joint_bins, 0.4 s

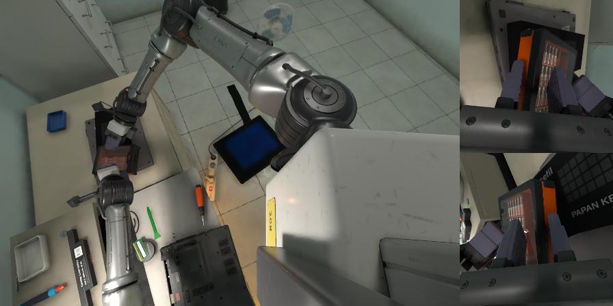R joints 88 51 -130 84 16 15 -57, 601 -300 113, 51 62 -60, 9 -73 -68, 31. L joints 54 -3 -79 69 13 -47 -71, 591 -189 110, 66 -45 -60, 12 -73 68, 33. Torso joints 23. Base. Camera 160 -56 727, 2 -36 -93, -100 -7 0

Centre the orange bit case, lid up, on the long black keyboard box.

127 131 129 133 128 125 126 75 125 129 127 133 125 125 130 81 128 190 164 87
